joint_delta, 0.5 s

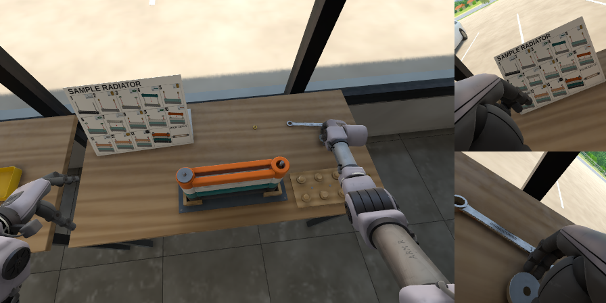R joints 29 25 36 20 -33 6, 553 -573 22, 0 0 -100, 91 -43 0, 47, tips 15 15 125, 23 78 125, 5 77 125, -11 40 67, -27 38 60. L joints 6 36 136 38 -93 33, 450 311 336, 0 -20 -98, -100 0 0, 96, tips 15 12 123, 26 -105 124, 5 -106 125, -16 -106 122, -40 -102 103. Torso joints 602. Base. Head -17 64. Camera 219 -18 874, 42 -13 -90, -30 -96 0

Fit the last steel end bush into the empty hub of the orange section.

R500500500500500500479t500510499i500494500m500494500r500500498l500500499 B500500500 E500500
